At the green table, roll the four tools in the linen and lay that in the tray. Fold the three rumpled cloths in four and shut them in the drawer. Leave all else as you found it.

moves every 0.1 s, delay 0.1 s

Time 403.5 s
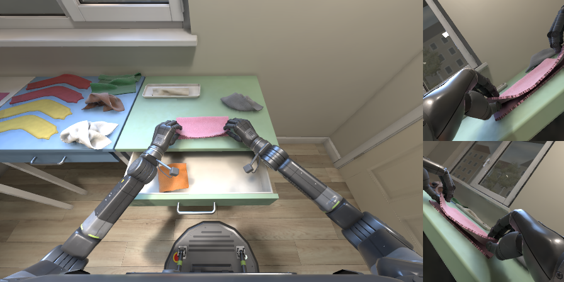C555 R521628349449562560460421547010t516535624i521560624m504559625r488559622l473560609e607616252 L468628348526561575479579442012t515467624i520439625m504440625r487440621l472438609e409625233 E500548

R504498495l500506500 L499498494t500502500m500497500r500496500l500496500
R506498492t500495500i500504500m500505500r500505500l500506500 L497498491t500504500i500496500m500496500r500496500l500496500
R507498490 L496498488t500502500i500498500m500498500e491496491
R508498490t500497500i500502500m500503500r500503500l500502500 L495498487t500503500i500498500m500498500r500498500l500498500e491495490
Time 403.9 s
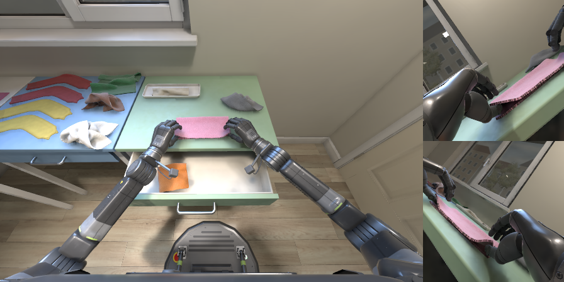C555 R522628347449562560460421547020t515530624i521565625m504564625r488565622l473567609e609616249 L468628346526561575480579442020t515471624i521435625m504436625r487435621l472433609e407625230 E500548

R509497489t500497500i500502500m500502500r500503500l500502500 L495497487i500498500m500498500r500498500l500497500e493496489
R509494489 L496495487t500502500m500498500r500498500e494497488
R509493489t500497500i500503500m500503500r500503500l500503500 L496492487t500502500i500498500m500498500r500498500l500498500e492495489
R507488491 L496488489t500503500i500497500m500497500r500497500l500498500e490493493
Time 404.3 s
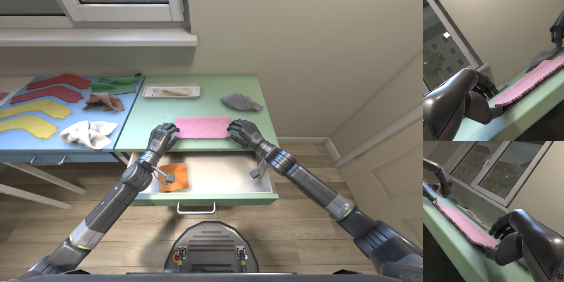C555 R526626343449562560460421547025t515527624i521567625m504567625r488568622l473569609e612614245 L466626340526561575480579442025t515473624i521433625m504433625r487433621l472430609e404623226 E500548

R506484493 L496484491e488492498
R503488496 L498489495e491495500
L500495498e496498501
Le500499500
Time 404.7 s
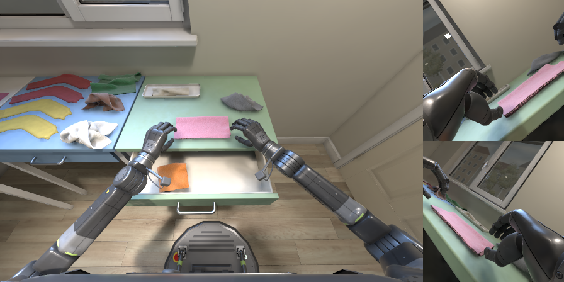C555 R528621341449562560459421547029t515525624i521569625m504569625r488570622l473571609e615612244 L465622337526561575480579442030t515475624i521430625m504431625r487430621l472429609e401620225 E500548

hold
hold
hold
hold
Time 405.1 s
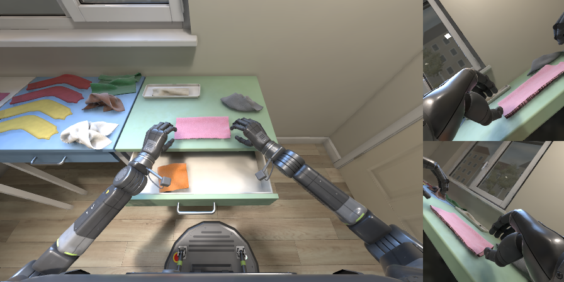C555 R528622341449562560460421547029t515525624i521569625m504569625r488570622l473571609e615612244 L465622337526561575479579442030t515476624i521430625m504430625r487430621l472429609e401621225 E500548

R500500501 L500500501
hold
hold
hold
R504497501499501499500t500499500i500501500m500501500l500501500 L502497502497502501500t500501500i500499500m500499500r500499500l500499500
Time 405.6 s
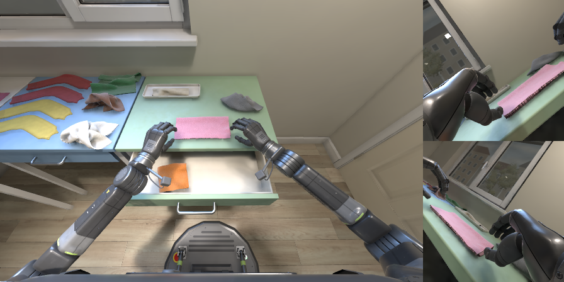C555 R528622341449562560460421547029t515525624i521569625m504569625r488570622l473571609e615612244 L465622338526561575479579442030t515476624i521430625m504430625r487430621l472429609e401621225 E500548

R508495503497501498500t500498500i500502500m500502500r500502500l500502500 L503495505495505502500t500503500i500498500m500498500r500497500l500497500
R512492505495501496500 L503492508492507503500i500498500m500498500
R514491506494500495500t500497500i500502500m500502500r500502500l499502500 L504491509490508504500t500503500i500498500m500498500l500497500
R515490506494500495500 L504490509489509505500t500503500i500497500m500497500r500498500l500497500
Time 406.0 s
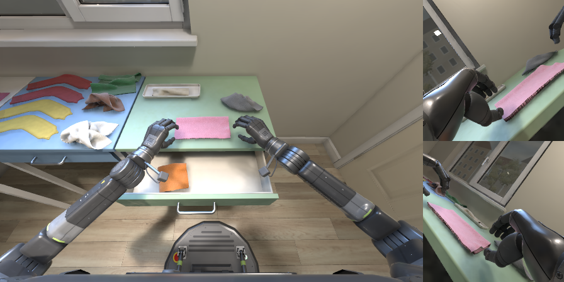C555 R532620343453567557457426551033t515523624i521571625m504571625r487572622l473573609e620606247 L467620340530569566472572437035t515478624i521428625m504428625r487427621l472426609e390610237 E500548

R516489507493501494500t500498500i500502500m500502500r500502500l500502500 L505490509489509506500
R516489506493501494500 L504491509489509506500t500503500i500497500m500497500r500497500l500497500
R516489506493501495500t500498500i500502500m500502500r500502500l500503500 L505490509489509506500
R516490506494500495500l500502500 L504490509489509506500t500503500i500497500m500497500r500497500l500497500
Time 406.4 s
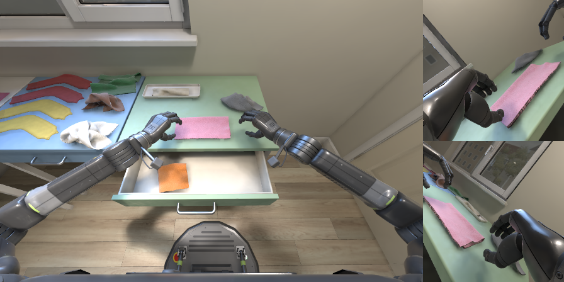C555 R539616345459576550452435559038t515521624i521573625m504574625r487574622l473576609e626594252 L468617343530581550458559431041t515481624i521425625m504425626r487424621l472422609e382593253 E500548

R516489506494500495500t500497500i500502500m500502500r500502500l500502500 L506490508490509507500
R517489506493501494500 L507491509490510507500t500503500i500497500m500497500r500497500l500497500
R516490506493501495500t500498500i500502500m500502500r500502500l500502500 L509492509491511506500
R516491507494500495500 L510495509492511506500t500503500i500497500m500497500r500497500l500497500
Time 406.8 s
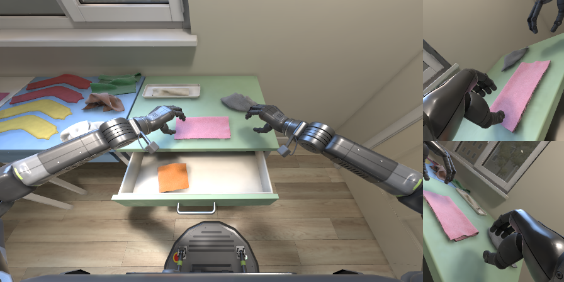C555 R546613348465583543448444565042t515518624i521576625m504576625r487576622l473578610e631582257 L471615346528590535443545431048t515484624i521422625m504422626r487421621l472419609e381580265 E500548

R516491508494500495500t500498500i500502500m500502500r500502500l500502500 L512498508493512506500
R516492509494500495500 L514500507494512505500t500503500i500498500m500498500r500497500l500498500
R515493509495499496500t501498500i500502500m500502500r500502500l500502500 L514501507495513505500i500498500m500498500
R516494510495499496500 L515503507495513505500t501502500i500498500m500498500r500498500l500498500
